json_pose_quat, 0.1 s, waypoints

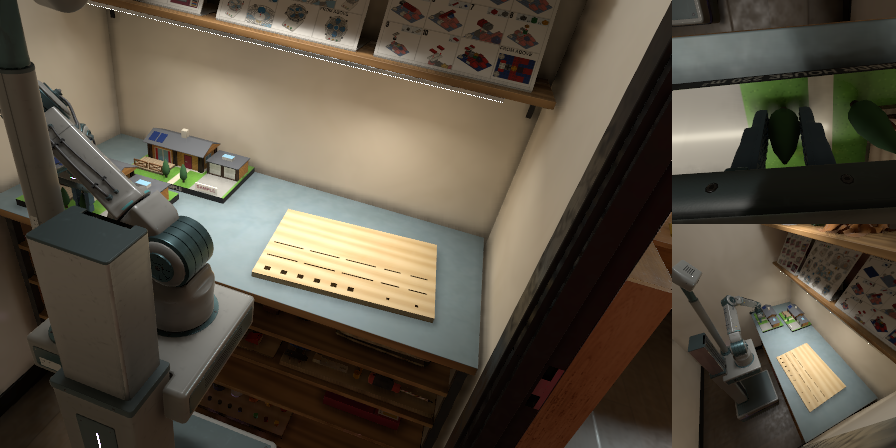R 338 494 46, 0 2 -100, -1 100 2, 26. Base. Camera -570 -437 854, 82 17 -55, 29 -94 15
{"arm": {"position": [0.338, 0.494, 0.046], "rotation": [0.000, 0.006, -1.000, -0.008], "gripper": 0.026}, "base": [0.000, 0.000, 0.000]}

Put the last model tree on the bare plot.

{"arm": {"position": [0.338, 0.494, 0.045], "gripper": 0.035}}
